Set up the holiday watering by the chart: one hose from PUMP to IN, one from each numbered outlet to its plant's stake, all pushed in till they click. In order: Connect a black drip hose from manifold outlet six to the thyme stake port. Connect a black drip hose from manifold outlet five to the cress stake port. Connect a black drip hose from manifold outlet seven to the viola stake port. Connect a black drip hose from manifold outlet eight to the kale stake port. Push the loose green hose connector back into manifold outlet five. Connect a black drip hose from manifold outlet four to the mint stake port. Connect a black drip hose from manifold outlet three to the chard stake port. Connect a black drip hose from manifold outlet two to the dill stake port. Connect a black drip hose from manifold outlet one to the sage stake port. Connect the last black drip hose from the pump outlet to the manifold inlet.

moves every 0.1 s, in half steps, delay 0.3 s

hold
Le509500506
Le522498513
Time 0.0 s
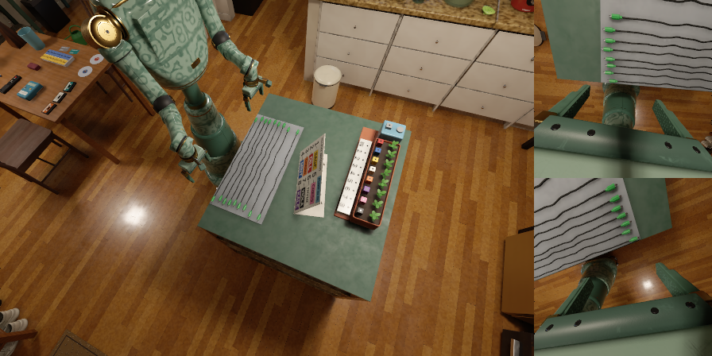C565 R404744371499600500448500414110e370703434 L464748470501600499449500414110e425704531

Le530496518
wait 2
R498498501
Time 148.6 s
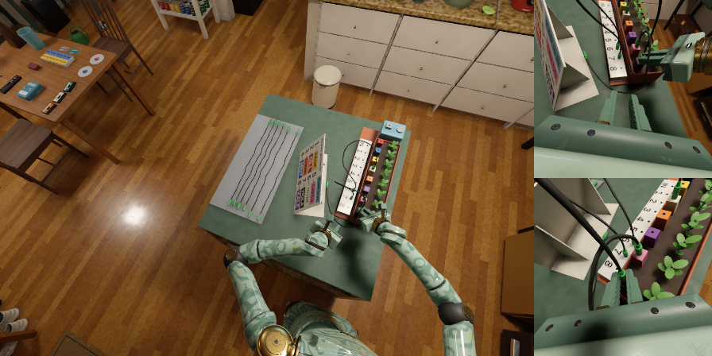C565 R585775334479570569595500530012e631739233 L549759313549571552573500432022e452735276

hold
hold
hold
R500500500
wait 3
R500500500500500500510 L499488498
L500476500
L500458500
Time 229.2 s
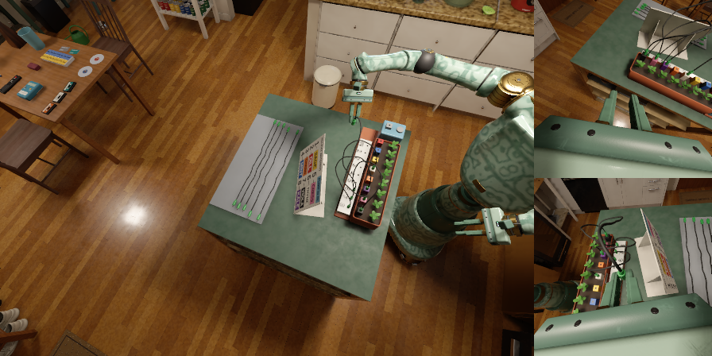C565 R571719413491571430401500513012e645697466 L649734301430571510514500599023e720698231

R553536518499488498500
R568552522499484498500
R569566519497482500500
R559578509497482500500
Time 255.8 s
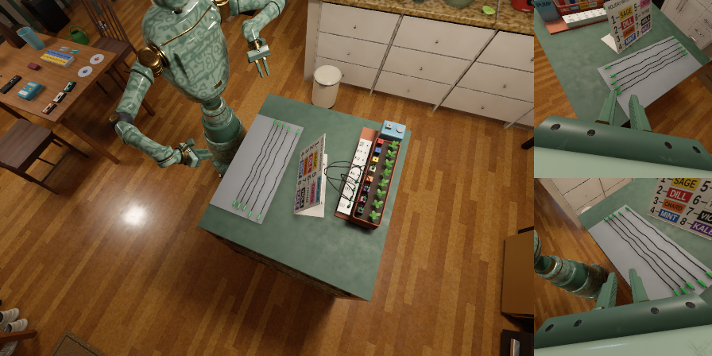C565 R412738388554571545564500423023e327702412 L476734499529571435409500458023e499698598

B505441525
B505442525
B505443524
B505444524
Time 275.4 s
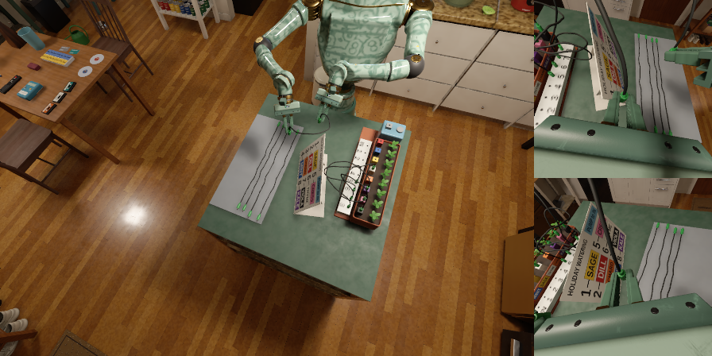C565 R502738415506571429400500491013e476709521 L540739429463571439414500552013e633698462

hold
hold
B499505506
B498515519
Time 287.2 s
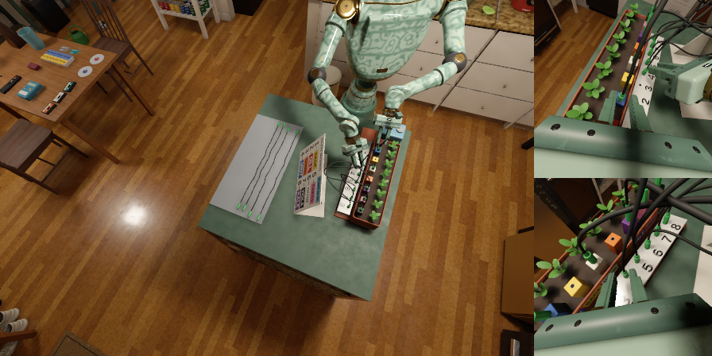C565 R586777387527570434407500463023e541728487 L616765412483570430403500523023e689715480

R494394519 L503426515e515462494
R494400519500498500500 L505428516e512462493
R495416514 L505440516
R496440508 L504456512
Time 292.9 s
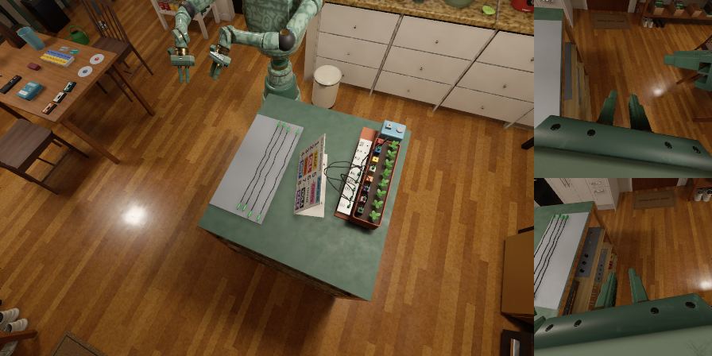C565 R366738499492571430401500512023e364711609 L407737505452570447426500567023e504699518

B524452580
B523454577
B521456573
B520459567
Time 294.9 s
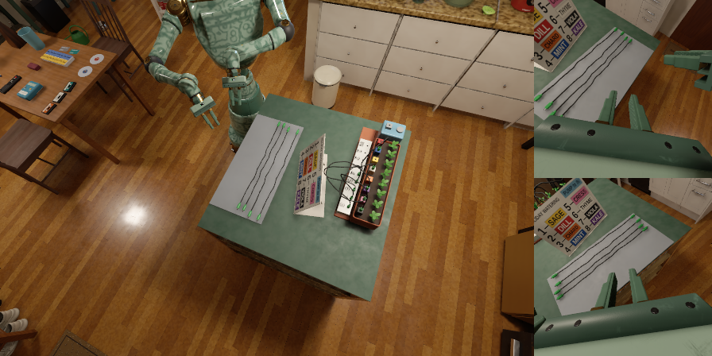C565 R417738425543571444420500440023e340711502 L443738457502570428400500497023e503699535

B519455572
B516459565
B514464556
B511471545
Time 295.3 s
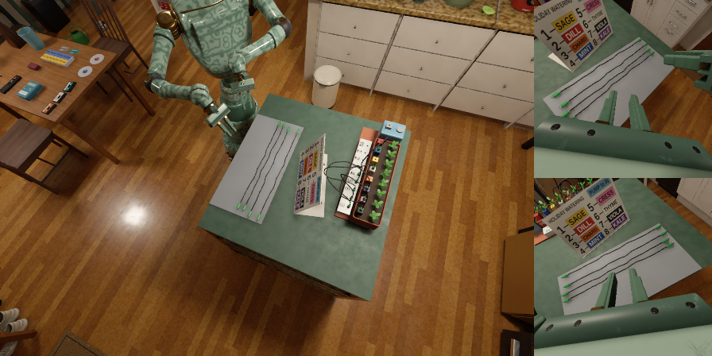C565 R440738414554571455435500424023e347711472 L458738451518570431403500475023e500699540

B508480532
B504489518
B502494507
B501493503
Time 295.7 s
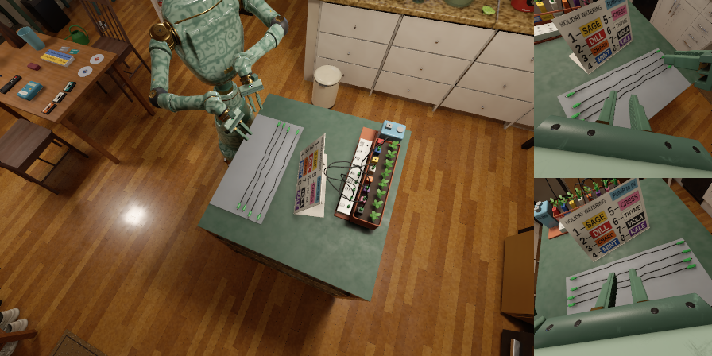C565 R457738409560571464448501415023e358711451 L469738448528570434408500460023e497699543

B502487506
B504480510
B506472514
B507465518
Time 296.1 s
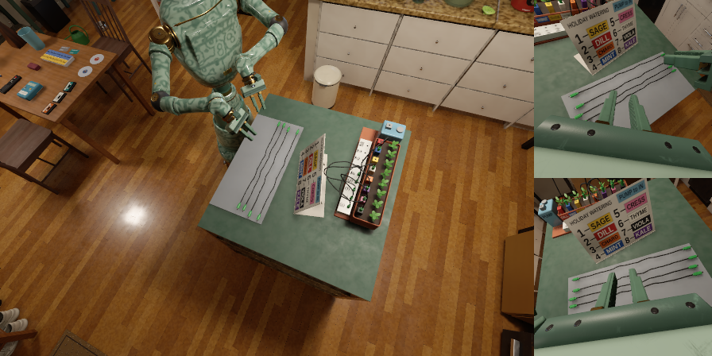C565 R463738408562571466452500412023e360711446 L473737448531570436410499456023e495699543

B508460522
B509454524
B510449527
B512445529
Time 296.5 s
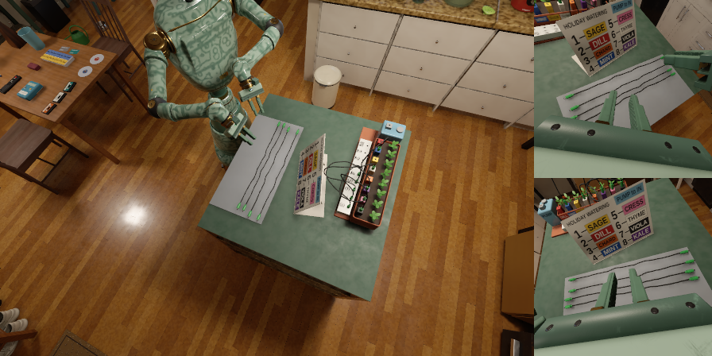C565 R462738401563571469456500410023e358711435 L471738442534570437412499452023e490699538

B513441531
B513438532
B513437533
B514436534
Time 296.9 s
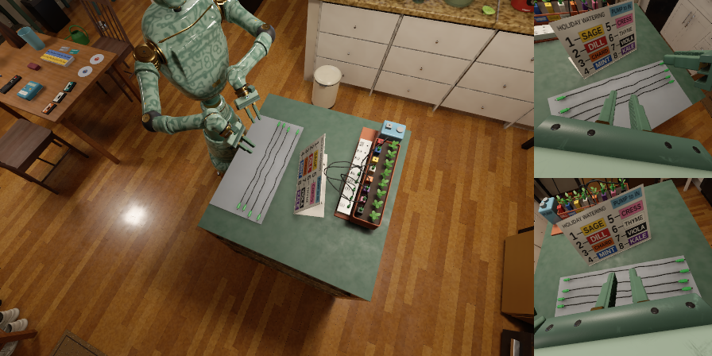C565 R462738389566571474463500407023e356711415 L468737431539570440416500446023e479699528

B514435534
B514436533
B513439532
B513441531
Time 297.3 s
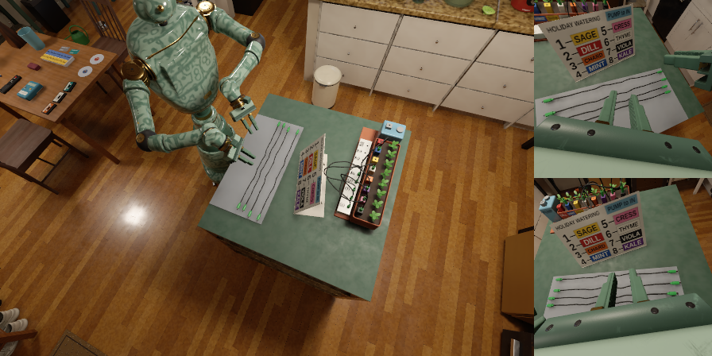C565 R464738375568571481472500404023e356711390 L465737416544570444422500438023e467699514

B512444529
B511449527
B509454524
B508459522
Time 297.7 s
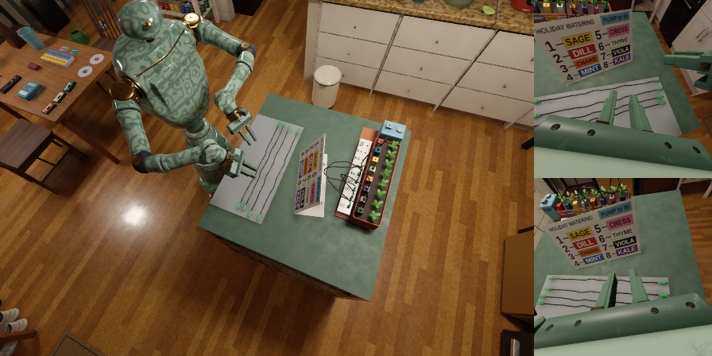C565 R467738360569571487481500402023e358711365 L464738401549570448428500431023e457699499

B507465519
B506472515
B504479511
B503486507
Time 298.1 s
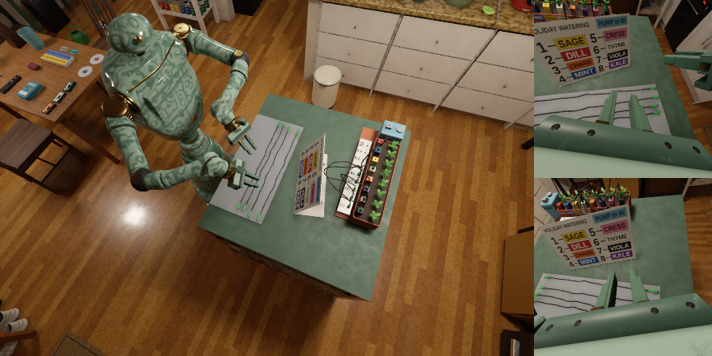C565 R470738349570571492489501401023e361711347 L465738390553570452433500426023e450699488

B501493503
hold
hold
hold
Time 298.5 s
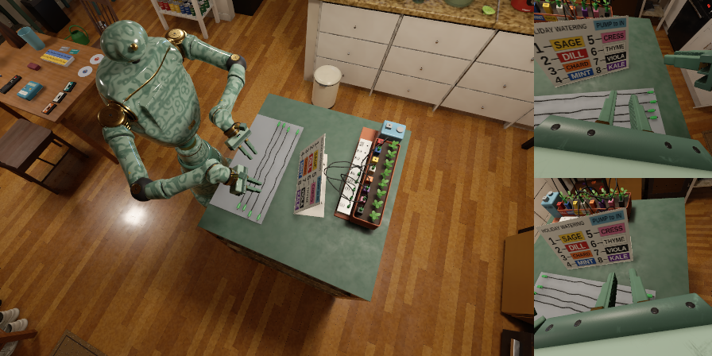C565 R472738344570571495492501400023e363711338 L465738385555570454436500423023e447699482

hold
hold
B502498501
B507494504
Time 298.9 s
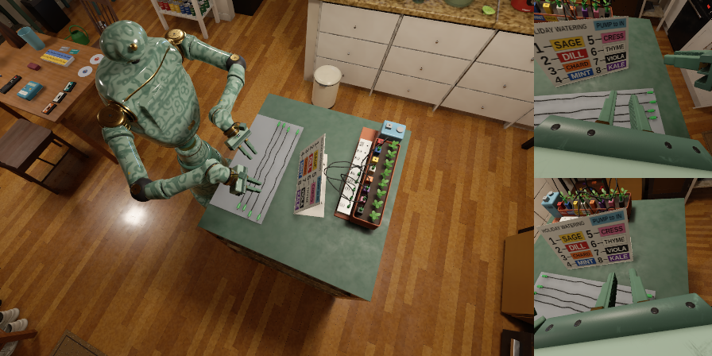C565 R472738344570571495492500400023e363711337 L465738385555570454436500423023e447699481

B510492506
B508493505
hold
hold
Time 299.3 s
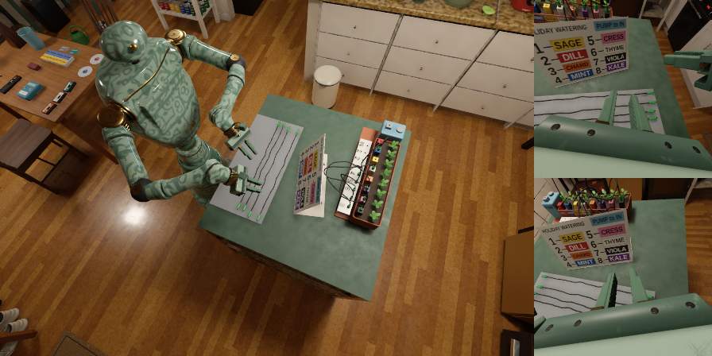C565 R473738344571571495493500400023e364711336 L466737385555570454436499423023e448699480

hold
hold
hold
R494508499496496505500 L503508510507504502500
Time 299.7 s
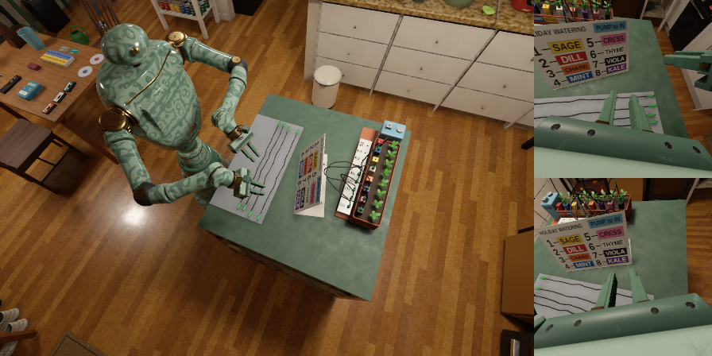C565 R476738342570571496494500400023e367711334 L468738382555570455437500422023e449699479

R486514505492492513500 L504514529515510504500
R477524509485484523500 L509524553526516505500
R472536509481478531500 L516536570536522508500
R465544506477474537500 L519544580543526511500
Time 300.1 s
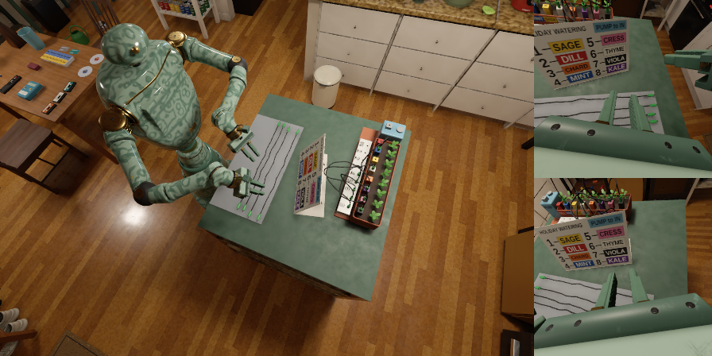C565 R475739342570572496495499400023e367711334 L468738383554571455436501423023e449699479

R460544507474474539500 L521548586545528511500
R460546507475474541500 L521546589547528510500
R460544507475474541500 L519546590548528512500
R460544507475472541500 L520546592548528512500
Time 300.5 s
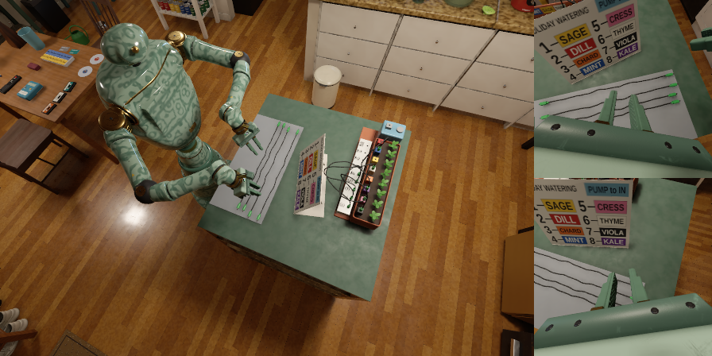C565 R470746343554584495511487401023e369709335 L471745396544583466425514435023e452699487

R459542505475472541500 L523544592548528512500
R461542504475474541500 L522544591548528512500
R461540504474474539500 L523542592548528512500
R461540504474472539500 L521542593548528512500
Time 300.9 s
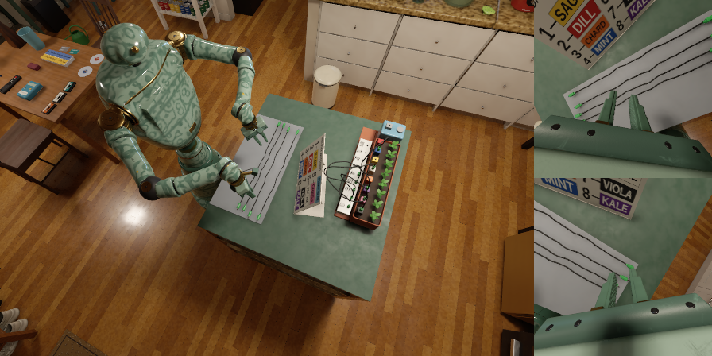C565 R461756345529595487535476409023e375708338 L475755415532594489413525459023e454699494

R461540504474472542500 L523540592548530512500
R461538504474474542500 L523540592547530510500
R462536503475474541500 L525540591547528510500
R462536503475472541500 L525538591547528510500
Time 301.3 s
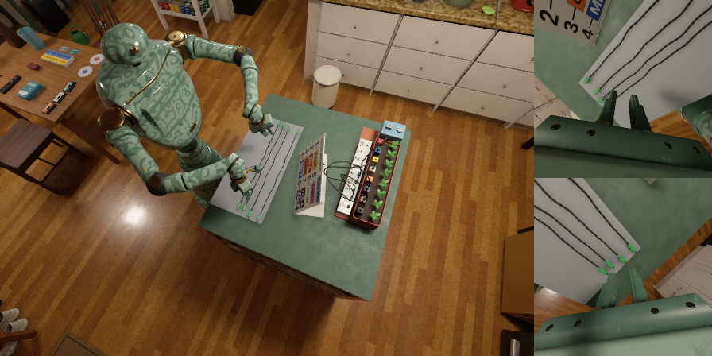C565 R453764345506596473559475424023e380708342 L480764434524596515404526487023e454700496

R462538503475472541500 L525536588547528510500
R464538504476474538500 L525538588547528510500
R468540504478476534500 L525540581543526508500
R475546503483480527500 L517548564535520507500
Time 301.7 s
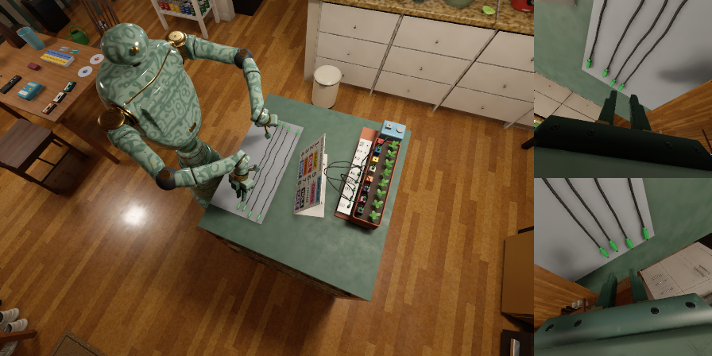C565 R446772346485588454580483442023e386711349 L485773453523588542403518515023e454704497

R481550501487488519500 L512552543525514504500
R490544500493494510500 L507544522
R498532501 L500532507504504499500
R500516503 L498518501
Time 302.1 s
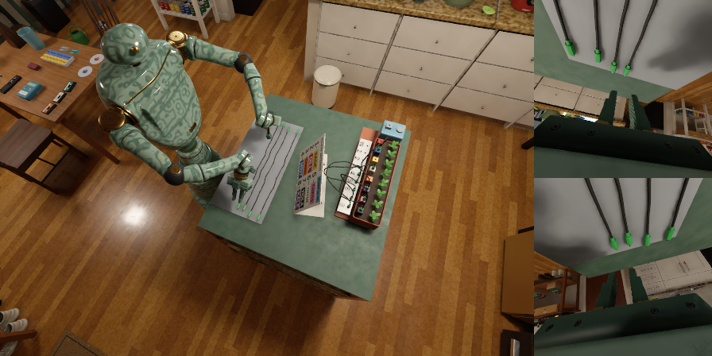C565 R440780346474575439590496457023e390717356 L489781469526576560406504534023e452711497

R498506501
L500502500
hold
R500500500
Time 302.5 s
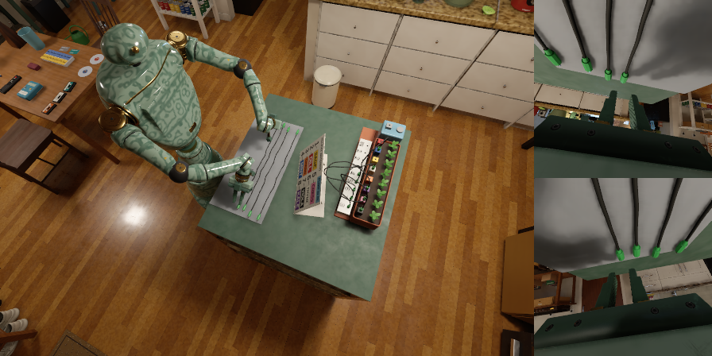C565 R438788347472570435592500461023e391722360 L491789473528570565408500539023e450717496

hold
hold
hold
hold
hold
